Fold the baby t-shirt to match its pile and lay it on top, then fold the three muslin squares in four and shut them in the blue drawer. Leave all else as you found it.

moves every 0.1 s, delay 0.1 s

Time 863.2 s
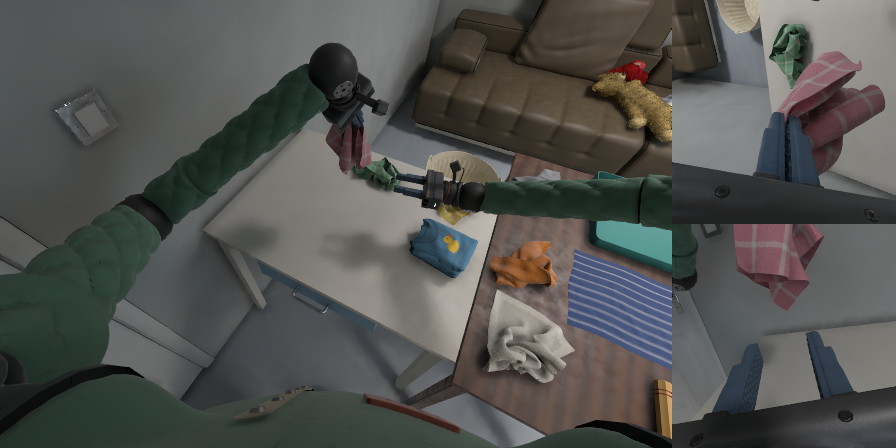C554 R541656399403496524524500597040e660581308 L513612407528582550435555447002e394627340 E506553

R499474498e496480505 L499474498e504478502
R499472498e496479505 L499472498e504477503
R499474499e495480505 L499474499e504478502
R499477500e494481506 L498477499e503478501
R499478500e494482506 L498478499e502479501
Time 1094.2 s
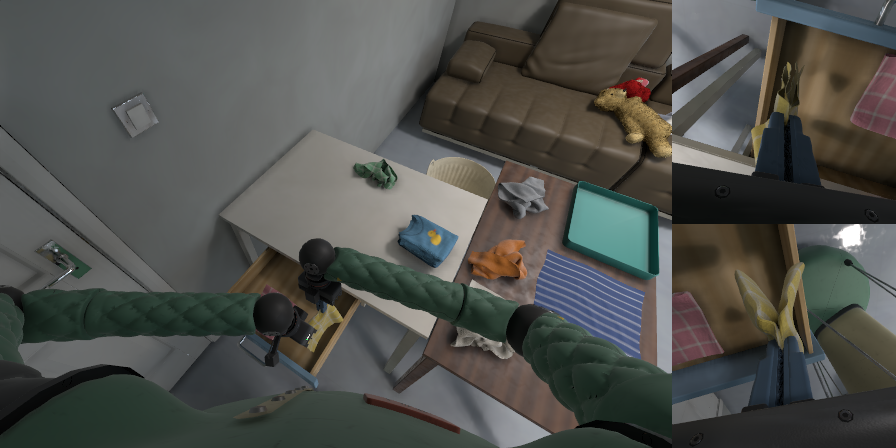C554 R489711324503597476584485448002e605661292 L478711307523597508417515554003e343632291 E506553

R504521495499500498500 L503521494499500498500
R503521495 L503521495
R502517495500500499500 L503517495499501499500
R502511496 L502511496
R501504498 L501505498
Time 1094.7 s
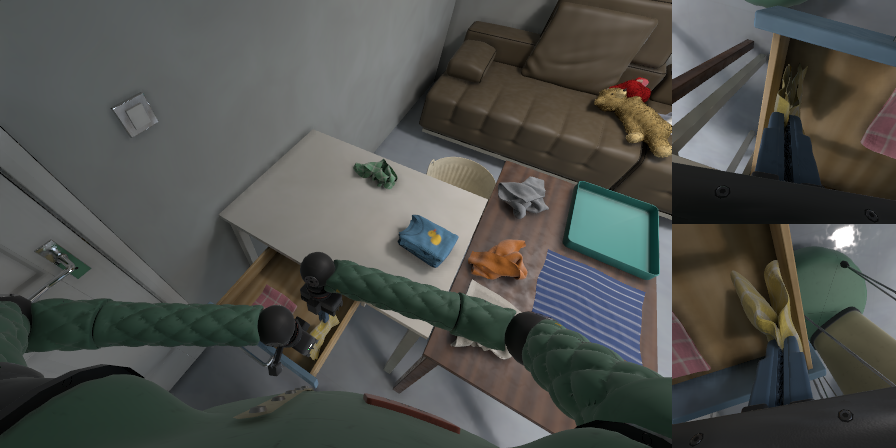C554 R490722321505597475584482448002e604663289 L479722304526596506418518555003e345635288 E506553

R501501499500500500500 L501501499
R501499500
hold
hold
hold
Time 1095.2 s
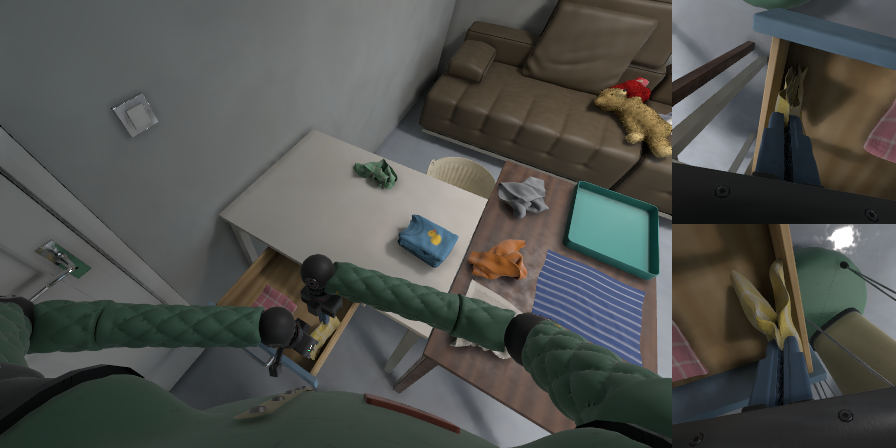C554 R490724321506597474584481448002e604663289 L479724304526596506419519555003e345636288 E506553

hold
hold
hold
hold
hold
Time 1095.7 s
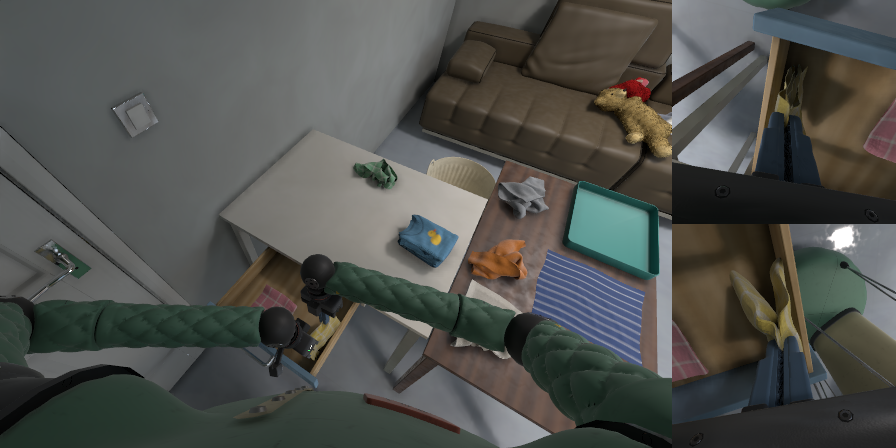C554 R490723321506597474584481448002e604663289 L479724304526596506418519555003e345636288 E506553

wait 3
R500502499499500499500 L500502499500500499500
R500506499 L500506499
R499509500499500498500 L499509500499500498500
R498510501499500498500 L499510500498500497500
R496509502499499497500 L496509502498500497500
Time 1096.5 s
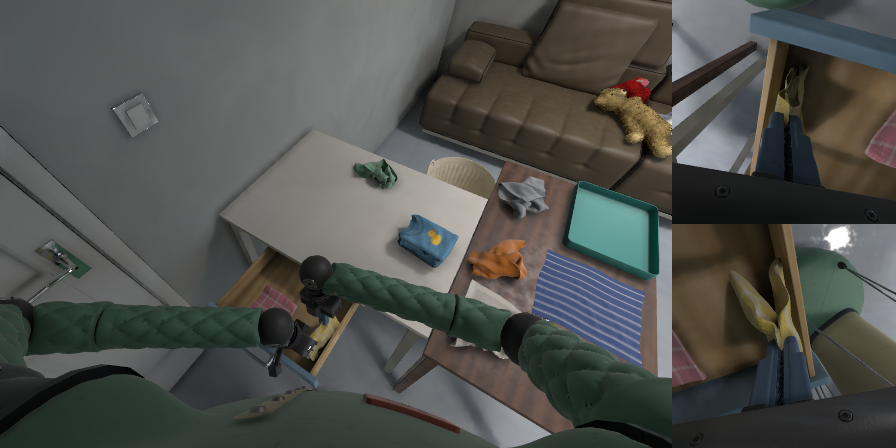C554 R490727321508596472583478449002e601664289 L479728304529596504419522554003e345636287 E506553

R495508503499499497500 L493508504499500498500
R492507505498500497500 L491506505499500497500
R489506506498500497500 L489506506498501497500
R489505507498500497500 L488505507498501497500
R489504507499500498500 L490504506498500497500
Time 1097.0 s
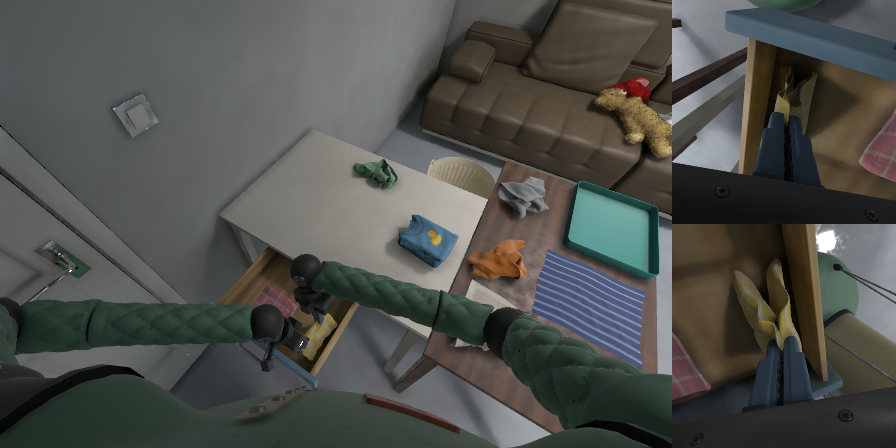C554 R485732324514594469582472451002e593665293 L474732307534594501421528554003e341632287 E506553

R489503507499500498500 L489503506498500498500
R489502506499499498500 L489503506499500498500e494488506
R489503507499499497500 L488503507499501498500e494487506
R488504507499500497500e478493517 L488504507498501497500e494489504
R487506508498500497500e478489524 L487506508498500496500e494489503
